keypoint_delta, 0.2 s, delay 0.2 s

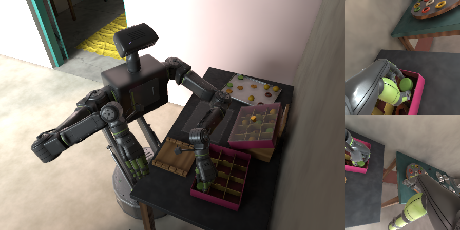R -146 816 598, 0 100 0, 61 0 -79, 96, tips 15 -12 123, 21 106 124, 4 106 125, -13 107 122, -28 104 102. L 109 1005 614, -7 100 -3, -39 0 92, 18, tips 16 -24 125, 16 -71 125, 6 -44 67, -10 -42 59, -21 -40 53. Base. Camera 1053, -1 69 72, 100 2 0

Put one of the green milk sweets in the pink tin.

R500500500500500500500500500 L500517501505500485493500513t500494499i500506499m500500500r500500501l500500500 B500500500
